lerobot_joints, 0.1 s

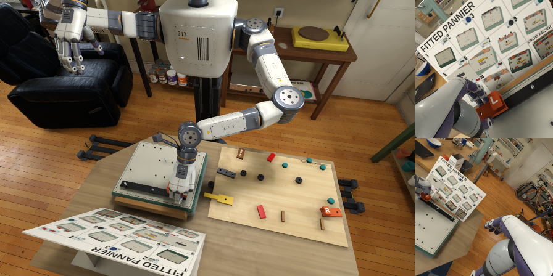R joints 114 69 -68 128 -87 101 -122, 408 -266 450, 0 0 -100, 100 0 0, 96, tips 15 -12 123, 21 106 124, 4 106 125, -13 107 122, -28 104 102. L joints 76 27 -87 90 44 -70 71, 637 60 127, -1 -3 -100, -100 1 1, 26, tips 15 -26 124, 24 -67 125, 6 -67 125, -10 -42 56, -22 -42 51. Torso joints 783. Base. Camera 889 216 772, -61 -14 -78, -21 98 -1
{"right_j1.pos": 114.1, "right_j2.pos": 69.1, "right_j3.pos": -68.0, "right_j4.pos": 127.8, "right_j5.pos": -87.5, "right_j6.pos": 100.8, "right_j7.pos": -122.0, "right_grip.pos": 100, "right_thumb_x.pos": 15.0, "right_thumb_y.pos": -12.0, "right_thumb_z.pos": 123.1, "right_index_x.pos": 21.1, "right_index_y.pos": 105.7, "right_index_z.pos": 124.2, "right_middle_x.pos": 4.0, "right_middle_y.pos": 106.3, "right_middle_z.pos": 125.3, "right_ring_x.pos": -12.5, "right_ring_y.pos": 106.7, "right_ring_z.pos": 121.6, "right_little_x.pos": -28.1, "right_little_y.pos": 104.4, "right_little_z.pos": 102.2, "left_j1.pos": 75.5, "left_j2.pos": 26.5, "left_j3.pos": -87.0, "left_j4.pos": 89.7, "left_j5.pos": 43.7, "left_j6.pos": -69.9, "left_j7.pos": 70.6, "left_grip.pos": 27, "left_thumb_x.pos": 14.5, "left_thumb_y.pos": -26.5, "left_thumb_z.pos": 124.0, "left_index_x.pos": 24.0, "left_index_y.pos": -66.8, "left_index_z.pos": 125.3, "left_middle_x.pos": 5.7, "left_middle_y.pos": -67.4, "left_middle_z.pos": 124.9, "left_ring_x.pos": -10.4, "left_ring_y.pos": -42.1, "left_ring_z.pos": 55.9, "left_little_x.pos": -22.1, "left_little_y.pos": -42.1, "left_little_z.pos": 50.6, "t1.pos": 783.3, "forward.pos": 0.0, "left.pos": 0.0, "turn_left.pos": 0.0}

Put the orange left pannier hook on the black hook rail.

{"right_j1.pos": 114.2, "right_j2.pos": 69.0, "right_j3.pos": -67.9, "right_j4.pos": 127.9, "right_j5.pos": -87.4, "right_j6.pos": 100.8, "right_j7.pos": -121.8, "right_grip.pos": 100, "right_thumb_x.pos": 14.9, "right_thumb_y.pos": -12.0, "right_thumb_z.pos": 123.1, "right_index_x.pos": 21.1, "right_index_y.pos": 105.6, "right_index_z.pos": 124.3, "right_middle_x.pos": 3.9, "right_middle_y.pos": 106.3, "right_middle_z.pos": 125.3, "right_ring_x.pos": -12.6, "right_ring_y.pos": 106.7, "right_ring_z.pos": 121.6, "right_little_x.pos": -28.1, "right_little_y.pos": 104.4, "right_little_z.pos": 102.2, "left_j1.pos": 74.6, "left_j2.pos": 23.8, "left_j3.pos": -87.2, "left_j4.pos": 87.4, "left_j5.pos": 42.2, "left_j6.pos": -70.3, "left_j7.pos": 72.2, "left_grip.pos": 11, "left_thumb_x.pos": 17.2, "left_thumb_y.pos": -47.5, "left_thumb_z.pos": 117.2, "left_index_x.pos": 21.9, "left_index_y.pos": -55.8, "left_index_z.pos": 122.3, "left_middle_x.pos": 6.0, "left_middle_y.pos": -58.2, "left_middle_z.pos": 121.2, "left_ring_x.pos": -10.6, "left_ring_y.pos": -42.3, "left_ring_z.pos": 55.8, "left_little_x.pos": -21.7, "left_little_y.pos": -42.1, "left_little_z.pos": 50.5, "t1.pos": 783.4, "forward.pos": 0.0, "left.pos": -0.1, "turn_left.pos": 0.0}
